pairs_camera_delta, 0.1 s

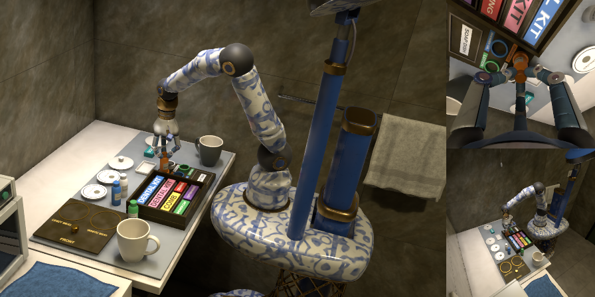R -209 18 1690, -10 86 49, -95 -23 20, 16, tips 0 -16 146, 14 8 146, -14 8 146. Base. Camera 1798, 11 -87 -48

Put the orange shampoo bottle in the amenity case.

position x=+0 y=+2 z=+1 grip=-15 thumb thumb_x=+0 thumb_y=+7 thumb_z=-3 index index_x=-9 index_y=-5 index_z=-5 middle middle_x=+9 middle_y=-7 middle_z=-5 | base forward=+0 left=+0 turn_left=+0.0
